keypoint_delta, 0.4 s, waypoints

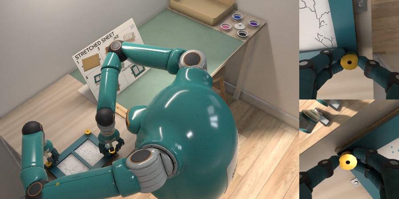R -188 1140 723, -1 100 0, -95 0 -31, 18, tips 0 -22 145, 12 14 147, -12 13 147. L -453 1139 662, -1 100 -1, -78 -1 -63, 18, tips 0 21 145, 12 -14 147, -12 -15 146. Base. Camera 1990, -1 74 67, 100 2 0

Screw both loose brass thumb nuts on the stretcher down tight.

R502500500482501474517501524t500511496i500492497m500489496 L499500497507500529492500470t500491497i500509497m500509497 B500500500
